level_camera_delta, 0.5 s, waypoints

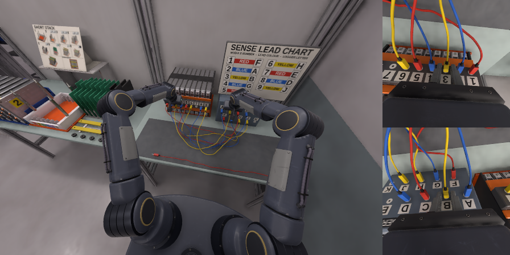R 260 584 631, 10 87 48, -98 0 20, 22. L -106 589 702, 10 87 48, -98 0 20, 22. Base. Camera 718, 0 77 64, 100 0 0

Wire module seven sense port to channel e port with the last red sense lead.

R535464412500528500500 L479465425500471500500 B500500500
